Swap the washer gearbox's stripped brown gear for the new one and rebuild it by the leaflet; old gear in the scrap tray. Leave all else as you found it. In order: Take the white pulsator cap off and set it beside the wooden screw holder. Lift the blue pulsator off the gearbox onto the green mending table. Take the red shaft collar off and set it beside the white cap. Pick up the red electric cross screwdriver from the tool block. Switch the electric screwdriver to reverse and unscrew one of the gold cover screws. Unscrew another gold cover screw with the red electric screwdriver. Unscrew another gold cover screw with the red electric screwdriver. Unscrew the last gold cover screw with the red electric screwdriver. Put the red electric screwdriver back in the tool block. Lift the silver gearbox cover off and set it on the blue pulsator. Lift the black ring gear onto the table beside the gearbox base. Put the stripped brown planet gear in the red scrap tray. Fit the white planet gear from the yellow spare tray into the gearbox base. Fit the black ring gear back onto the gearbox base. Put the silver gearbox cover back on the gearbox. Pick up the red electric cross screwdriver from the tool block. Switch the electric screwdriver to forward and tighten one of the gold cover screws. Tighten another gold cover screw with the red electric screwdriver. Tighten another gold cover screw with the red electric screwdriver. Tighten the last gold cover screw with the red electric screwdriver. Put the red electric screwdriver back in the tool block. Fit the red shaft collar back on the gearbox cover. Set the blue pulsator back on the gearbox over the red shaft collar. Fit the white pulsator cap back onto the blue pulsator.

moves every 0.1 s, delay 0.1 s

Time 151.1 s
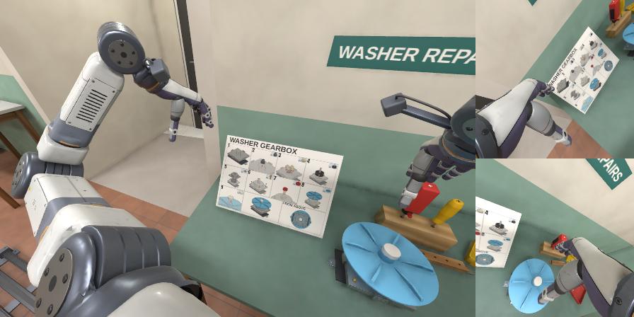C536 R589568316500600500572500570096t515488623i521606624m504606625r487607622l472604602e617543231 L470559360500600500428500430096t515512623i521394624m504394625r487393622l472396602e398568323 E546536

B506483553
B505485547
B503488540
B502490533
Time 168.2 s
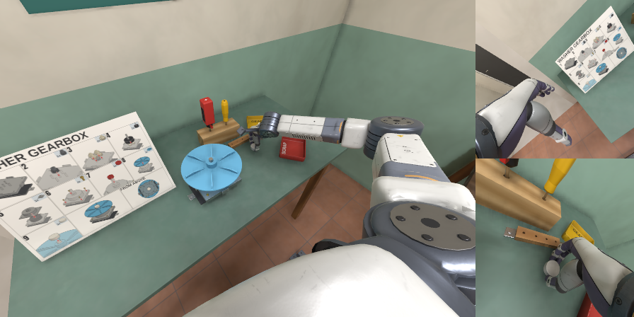C548 R520646398499600500480500598030t515523624i523567625m506567625r490543556l478542551e593575330 L365554237500600500547500412096t515512623i521394624m504394625r487393622l472396602e381564158 E472548

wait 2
R500500500
R500502500
R500504500
R500506500
R500506500
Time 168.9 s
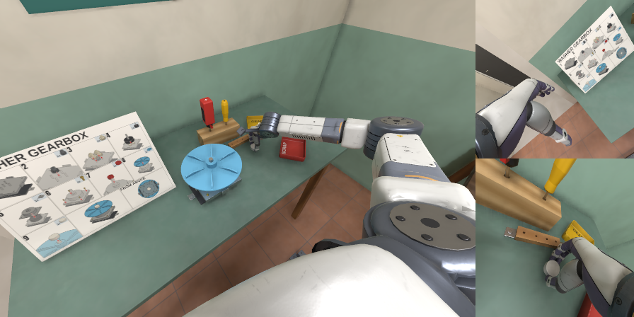C548 R520646398499600500480500598030t515523624i523567625m506567625r490543556l478542551e593575330 L365554237500600500547500412096t515512623i521394624m504394625r487393622l472396602e381564158 E472548

hold
R500500500
Rt501510498
hold
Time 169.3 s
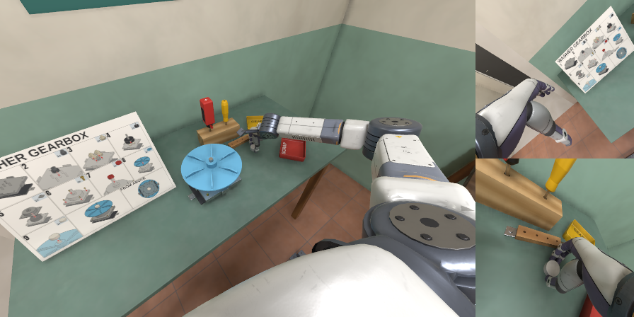C548 R520647399499600500480500598030t515523624i523567625m506567625r490543556l478542551e593576330 L365554237500600500547500412096t515512623i521394624m504394625r487393622l472396602e381564158 E472548

hold
hold
hold
R500500500500501500500t500507499i500496499m500498500
Rt500502500i500499500m500499500
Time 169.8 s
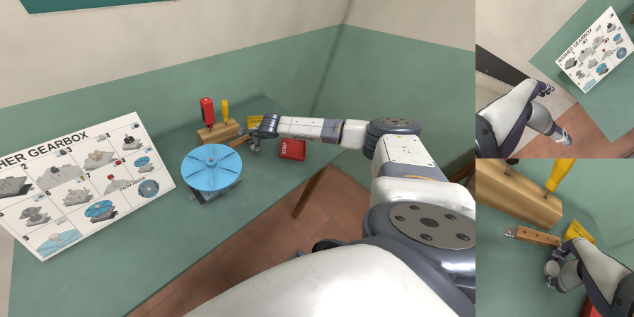C548 R520647398499600500480500598030t515523624i523567625m506567625r490543556l478542551e593576330 L365554237500600500547500412096t515512623i521394624m504394625r487393622l472396602e381564158 E472548

Rt500499500i500501500m500501500
Rt500497500i500504500m500503500
R500496500500499500500t500495500i500507500m500507500
R499490499t500489500i500513500m500513500r500500503l500499501
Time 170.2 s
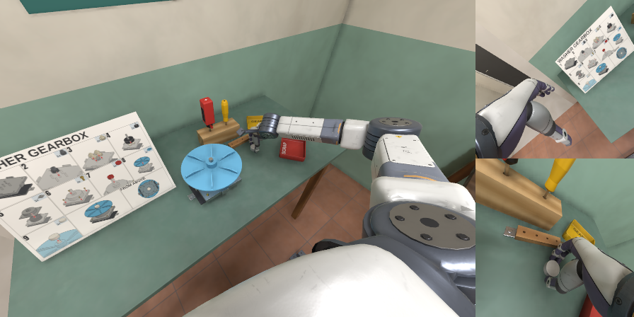C548 R520647398499600500480500598034t515520624i524570626m506569625r490543556l478542551e593576330 L365554237500600500547500412096t515512623i521394624m504394625r487393622l472396602e381564158 E472548

R498477497t500493500i500510500m500510500r500498506l501498505
R494464493t501498500i500504500m500504500r500497507l500498504
R487457485500496500500t501499500i500502500m500502500r500499504l501498506
R479456476500493499500r500500502
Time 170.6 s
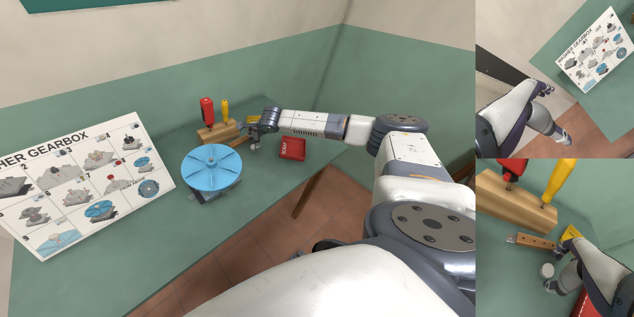C548 R518637397499600500479500598052t515513624i524580626m506580626r490541562l478540555e594573330 L365554237500600500547500412096t515512623i521394624m504394625r487393622l472396602e381564158 E472548

R475458470500491499500t500499500r500500502l501500504
R473459469500491500500l500500502
R472461468499490500500r500500502e496488505
R471464467499490500500r500500502e493487507
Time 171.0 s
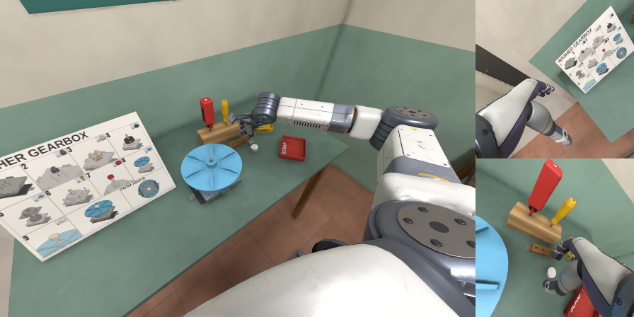C548 R509621385500600501468499595054t515512624i524581626m506581625r490541564l479539559e595569330 L365554237500600500547500412096t515512623i521394624m504394625r487393622l472396602e381564158 E472548

R469469464500490500500r500499501
R466476461500489500500r500499501
R464482459499488500500
R463486458499488500500
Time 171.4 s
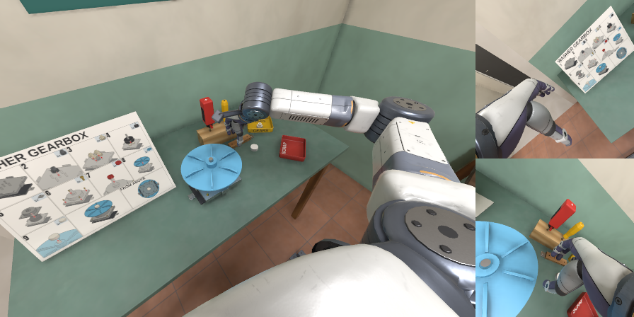C548 R497609371500600501455499589054t515512624i524581626m506581625r490540566l479539559e591565333 L365554237500600500547500412096t515512623i521394624m504394625r487393622l472396602e381564158 E472548

R463490458499488500500
R465492459500489500500
R470495465500491500500e476498511
R477496473500493500500e480499508
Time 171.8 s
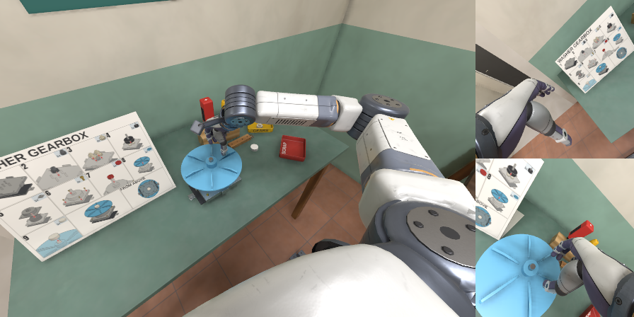C548 R483605355500600500442500581054t515512624i524581626m506581625r490540566l479539559e582566338 L365554237500600500547500412096t515512623i521394624m504394625r487393622l472396602e381564158 E472548

R487498485e489498505
R495499494499498500500e496500502
hold
hold
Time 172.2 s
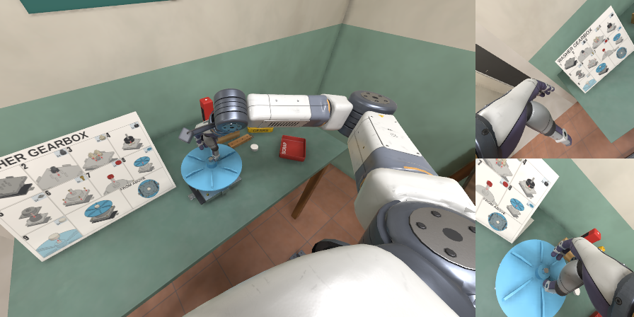C548 R478604349500600500438500578054t515512624i524581626m506581625r490540566l479539559e576565340 L365554237500600500547500412096t515512623i521394624m504394625r487393622l472396602e381564158 E472548

hold
hold
R500508500
R500515500
R500520501
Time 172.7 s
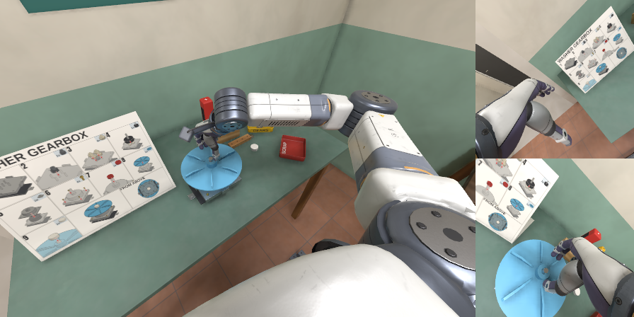C548 R478605350500600500438500578054t515512624i524581626m506581625r490540566l479539559e576565340 L365554237500600500547500412096t515512623i521394624m504394625r487393622l472396602e380564158 E472548

R500520501t500505500i500495500m500495500
R500520500
R500518499t500505500i500495500m500495500
R500511500t500504500i500494500m500495500
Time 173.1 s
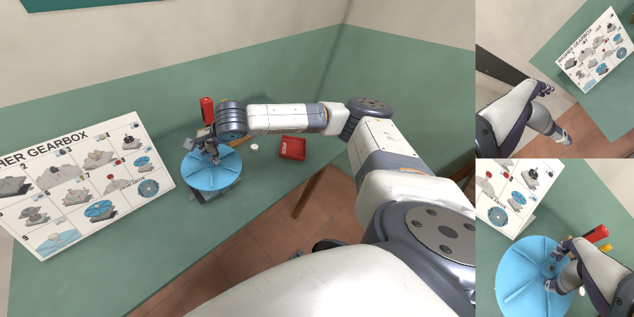C548 R478613350500600500438500578047t515516624i524578626m506577625r490540566l479539559e577569339 L365554237500600500547500412096t515512623i521394624m504394625r487393622l472396602e380564158 E472548

R500505500t500504500i500494500m500495500
Rt500504500i500494500m500495500
R500500500t500504500i500494500m500495500
Rt500504500i500494500m500495500
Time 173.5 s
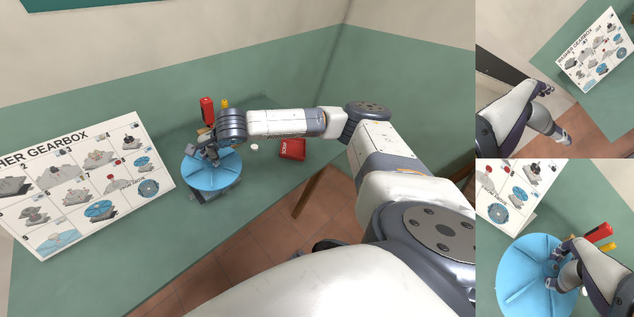C548 R478616350500600500438500578036t515520625i524571626m506572625r490540566l479539559e577571339 L365554237500600500547500412096t515512623i521394624m504394625r487393622l472396602e380564158 E472548

Rt500499500i500494500m500495500
Rt500501499i500498499m500499499
Rt500510498i499495498m500497498r500500499l500500499
Rt501519496i499493498m500495498r500500497l501500497
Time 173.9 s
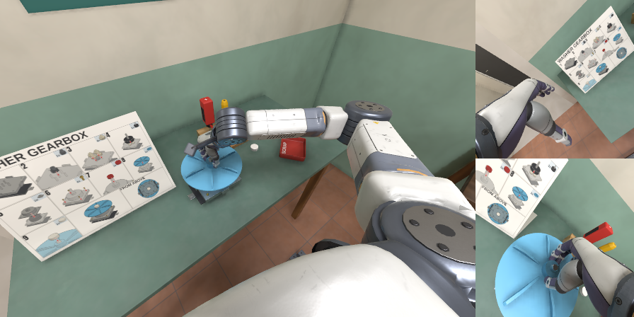C548 R478616350500600500438500578033t515519625i524566626m506567626r490540566l479539559e577571339 L365554237500600500547500412096t515512623i521394624m504394625r487393622l472396602e380564158 E472548

R500495500t502523494i498490497m500492497
R500487500t502521495m500491497r500500497
R500479500i498488497m500490497r500500497l501500497
R500475500
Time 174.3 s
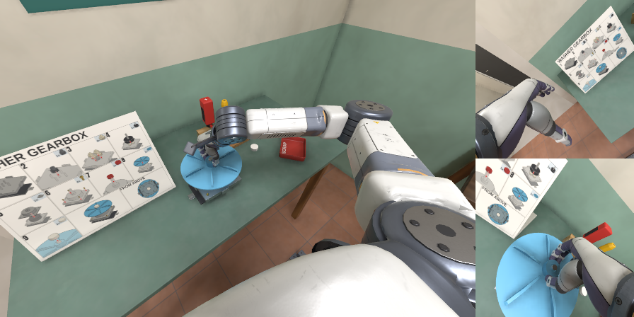C548 R478614350500600500438500578030t515523624i524567625m506568625r490540563l479539557e577570339 L365554237500600500547500412096t515512623i521394624m504394625r487393622l472396602e380564158 E472548

R497471496500499500500r500500497
R491467490500497500500i499489497r500500497l500500498
R482474479500493500500e482486508
R471488466500489500500
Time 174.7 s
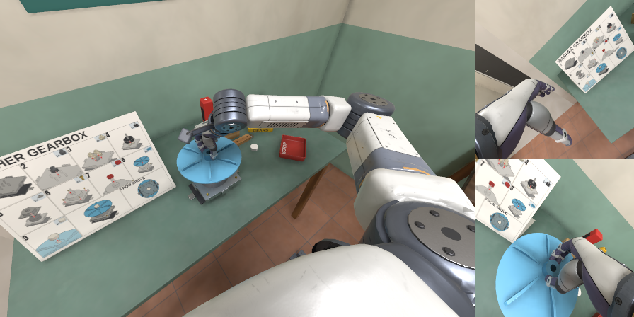C548 R477603348500600500436500577030t515523624i524567626m506567625r491540560l479539554e575566341 L365554237500600500547500412096t515512623i521394624m504394625r487393622l472396602e380564158 E472548

R464503457500486500500r499501498l500501499
R460510454500484500500
R461514454500484500500
R462518456500486500500t503521495r500501499l500501499
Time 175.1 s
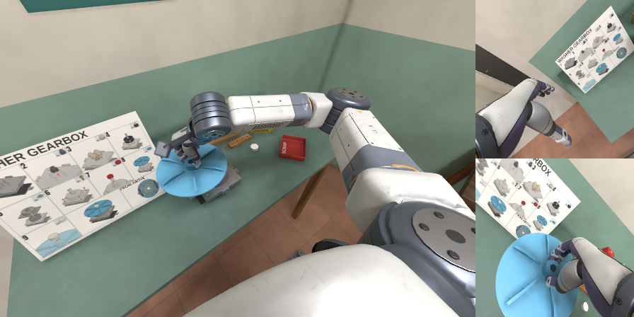C548 R464602333500600500424500565029t515523624i524567626m507567625r490540557l479540552e562565344 L365553237500600500547500412096t515512623i521394624m504394625r487393622l472396602e380563158 E472548

R464524456500486501500e458515499
R466529459500486501500e461517496
R469535464500487500500r500502499l500501499e466521494
R474543469500490500500e471526491
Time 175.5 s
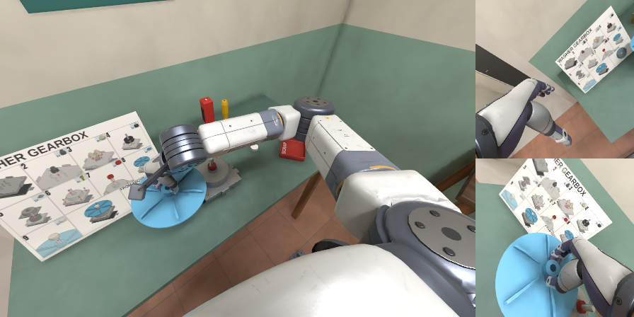C548 R450611317500600500413500549029t516523624i524567626m507567625r490541557l478541551e545571344 L366554237500600500547500412096t515512623i521394624m504394625r487393622l472396602e381564158 E472548

R480550476500493500500e479530489
R487554484500496501500e490531489
R493551491500498501500e497528490
R497542496
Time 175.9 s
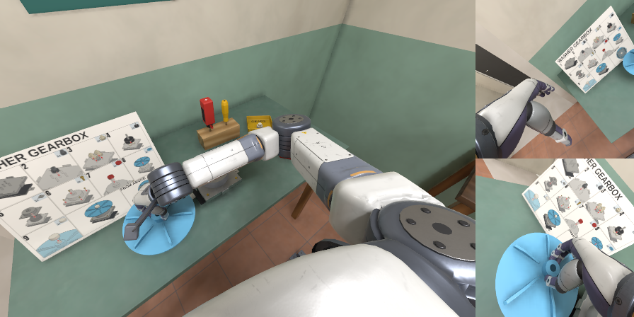C548 R441629307500600500408500540029t516523624i524567626m507567625r490543556l478542551e536582340 L366554237500600500547500412096t515512623i521394624m504394625r487393622l472396602e381564158 E472548

R500528499500499500500
R500516500
R500509501
R500507500
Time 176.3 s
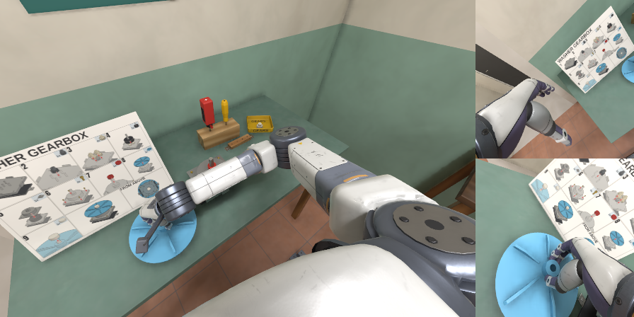C548 R441642306500600500408500538029t516523624i524567626m507567625r490543556l478542551e536589338 L365554237500600500547500412096t515512623i521394624m504394625r487393622l472396602e381564158 E472548

R501506500
hold
hold
R500500500
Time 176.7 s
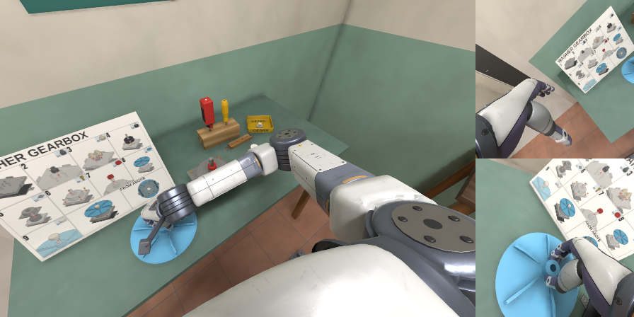C548 R441644306500600500408500538029t516523624i524567626m507567625r490543556l478542551e537590337 L365554237500600500547500412096t515512623i521394624m504394625r487393622l472396602e381564158 E472548

hold
Rt501516497i498491498m499493498
R500500500500501500500t500505499i499497499m500498499
R500500500500502500500t500499500i500501500m500501500
R500501500500501500500t500497500i500503500m501503500
R500500500500499500500t500495500i500505500m500505500
R500496500t500488500i500516500m500515500r500498504l500499504
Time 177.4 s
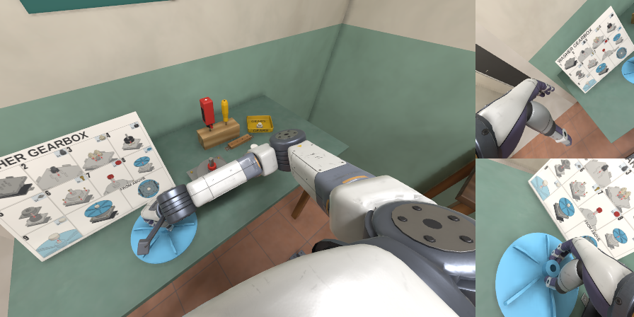C548 R441644306500600500408500540033t515520624i524568626m506569625r490543556l478542551e536591337 L365554237500600500547500412096t515512623i521394624m504394625r487393622l472396602e381564158 E472548

R501490501t500491500i500513500m500512500r500499504l500499503
R503477504t500496500i500508500m500507500r500498507l501498506
R507465509500501500500t500505500i499498500m500499500r500499507l501498506e507478510
R516459519500506500500t500511499i499494499m500495499r500499505e516474512
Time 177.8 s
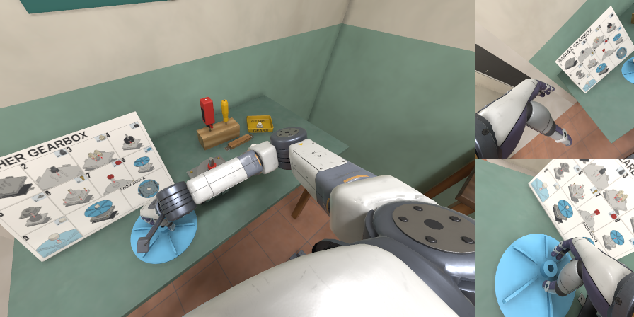C548 R441641306500600501408500539056t515511625i524582626m507582625r490541560l478540554e537589338 L365554237500600500547500412096t515512623i521394624m504394625r487393622l472396602e381564158 E472548

R524462528500511500500t500505500i500496500m500496500r500500503e526477511
R530465535499513500500t500506499i500498499m500497499e533478509
R531466537499512500500t500498500i500499500m500499500
R531466537500512500500
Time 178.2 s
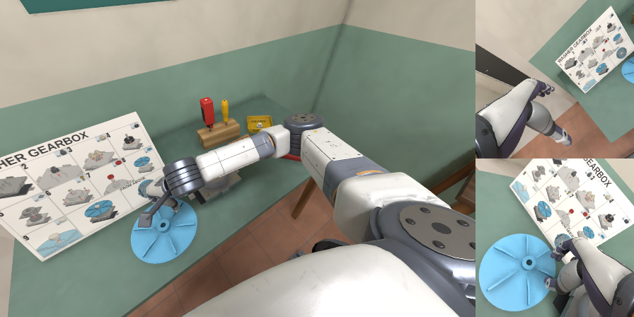C548 R449626316500600500413499549043t515519624i524577625m507577625r490540566l479539559e546579342 L365554237500600500547500412096t515512623i521394624m504394625r487393622l472396602e381564158 E472548

R532466537500513499500
R532467538500514499500
R533470540500514500500
R534475541500513500500e536481496
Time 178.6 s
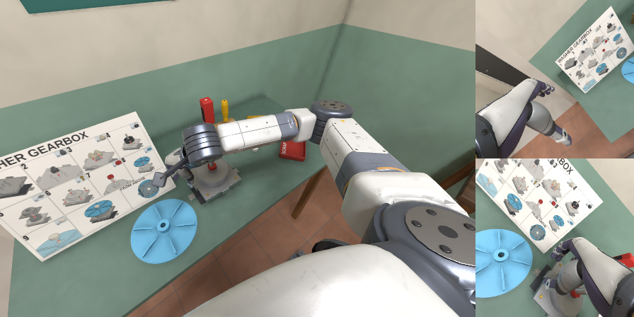C548 R462613331500600500423500563044t515517624i524576625m507577625r490541566l479539559e560571343 L365554237500600500547500412096t515512623i521394624m504394625r487393622l472396602e381564158 E472548

R534480540500512500500e535484494
R530486535500511500500e529489493
R523492527500508500500e522493494
R513497516500505499500
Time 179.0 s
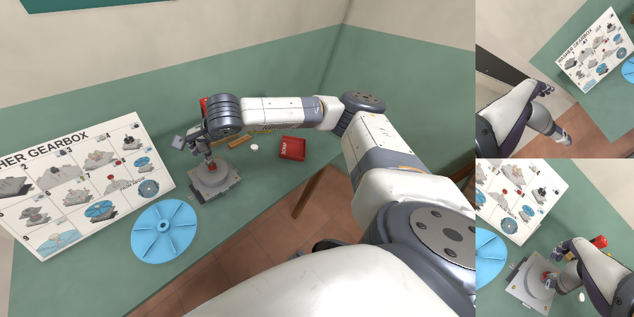C548 R474604346499600500434500575044t515517624i524576625m507577625r490541566l479539559e573566341 L365554237500600500547500412096t515512623i521394624m504394625r487393622l472396602e381564158 E472548

R505500507
hold
hold
R500500499
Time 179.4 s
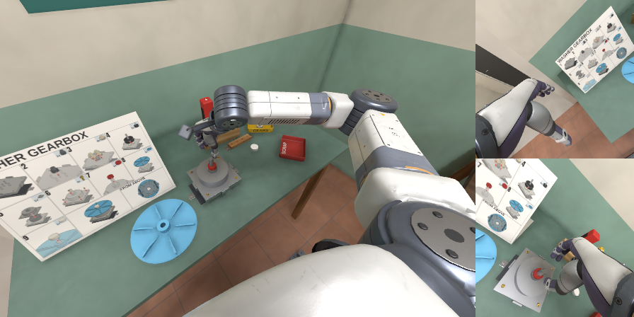C548 R478603350500600500438500578044t515517624i524576625m507577625r490541566l479539559e576564340 L365554237500600500547500412096t515512623i521394624m504394625r487393622l472396602e381564158 E472548

hold
hold
hold
R500509500
R500517500
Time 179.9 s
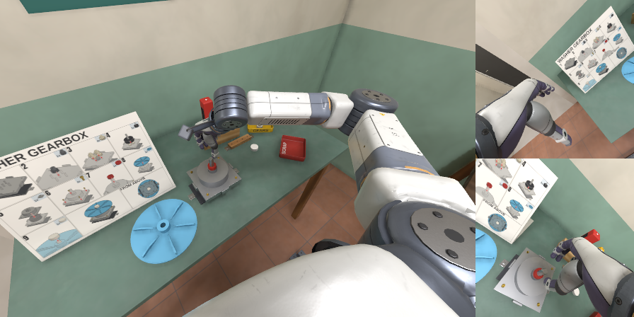C548 R478603350500600500438500578044t515517624i524576625m507577625r490541566l479539559e576564340 L365554237500600500547500412096t515512623i521394624m504394625r487393622l472396602e381564158 E472548

R500524500
R500524500
R500524499
R500523499t500504500i500495500m500496500
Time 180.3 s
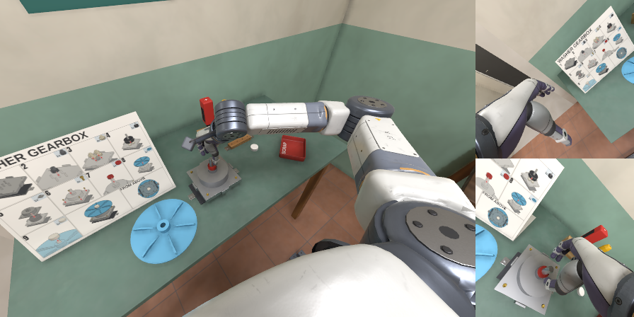C548 R478612350500600500438500578044t515517624i524576625m507577625r490541566l479539559e577568340 L365554237500600500547500412096t515512623i521394624m504394625r487393622l472396602e380564158 E472548

R500523499
R500521500t500504500i500495500m500496500
R500514500t500504500i500495500m500496500
R500506500i500495500m500496500
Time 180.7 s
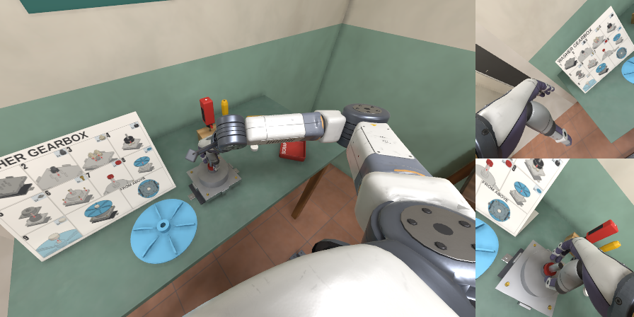C548 R478621349500600500438500578036t515521624i523571625m506573625r490541566l479539559e577572339 L365554237500600500547500412096t515512623i521394624m504394625r487393622l472396602e381564158 E472548

Rt500503500i500495500m500496500
Rt500503500i500495500m500496500
Rt500503500i500495500m500496500
Rt500504500i500495500m500496500
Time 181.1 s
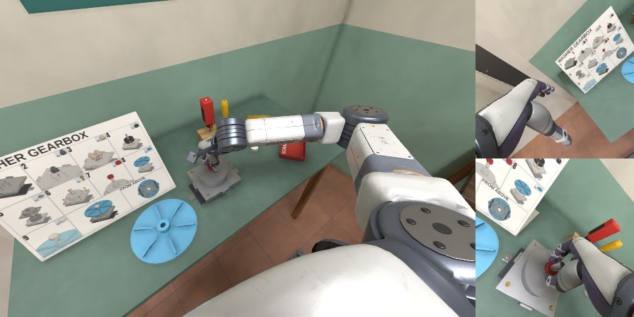C548 R478621349500600500438500578027t515524624i524565625m506568625r490541566l479539559e577573339 L365554237500600500547500412096t515512623i521394624m504394625r487393622l472396602e381564158 E472548

Ri500499500m500496500
Rt500499500m500495500
Rt500504499i500497499m500499499
Rt500508498i499495498m500498498r500500498l500501498
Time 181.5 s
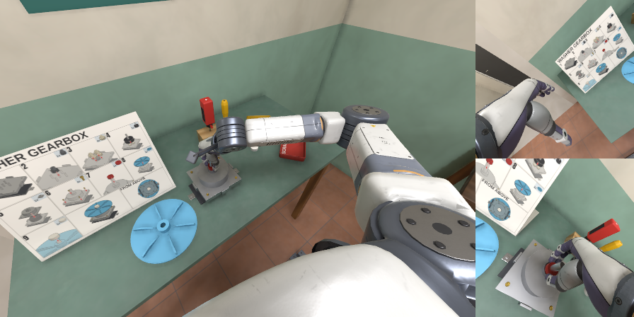C548 R478621349500600500438500578024t515525624i524563626m507564626r490541566l479539559e577573339 L365554237500600500547500412096t515512623i521394624m504394625r487393622l472396602e381564158 E472548

Rt500508499i500496499m500499499r500500497l501500497
Rm500498499l501500497
Rt501508498m499497499r500500497l501501498
Rt501508498i499495499m499495499r500500497l500500498
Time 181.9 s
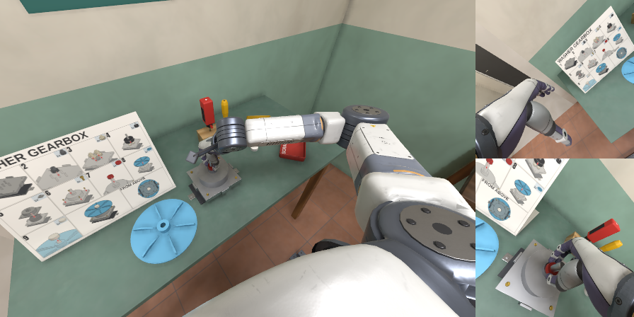C548 R478621349500600500438500578022t515527624i524562625m507565625r490540563l479539556e577573339 L365554237500600500547500412096t515512623i521394624m504394625r487393622l472396602e381564158 E472548

Rt501509498l500500498
Ri499494499r500500497l500500498
R500498500l500501498
R500489500r500501497l500501498
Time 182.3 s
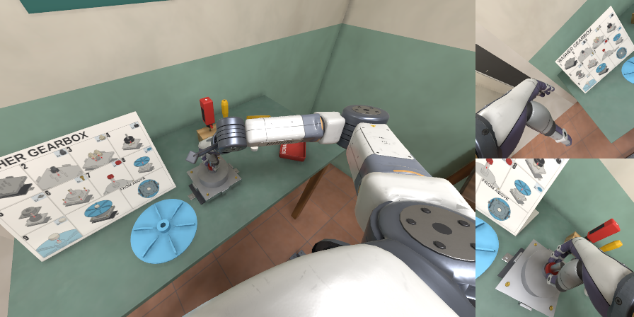C548 R478621349500600500438500578022t515527624i524562626m506565625r490540560l479540554e577573339 L365554237500600500547500412096t515512623i521394624m504394625r487393622l472396602e381564158 E472548

R500478500t501510498l500501498e500486503
R500469500e500482504
R501466501i499494498m500495498r499501498l500501499
R506467507500502500500
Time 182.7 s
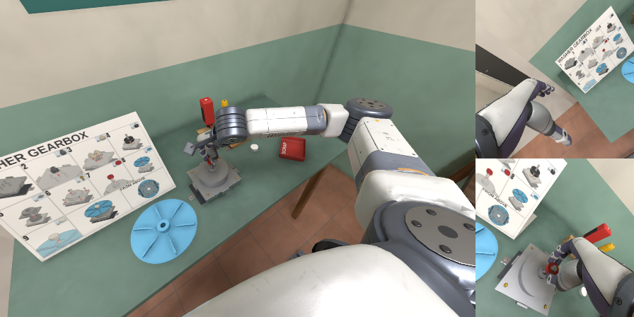C548 R478613349500600500438500578021t515527624i524562626m506565625r491541557l479541552e577569340 L365554237500600500547500412096t515512623i521394624m504394625r487393622l472396602e381564158 E472548

R511472516500504500500t501511498r499501499l500501499
R520491528500507500500r500501499
R525510538500509500500
R528527542500510500500t502512497
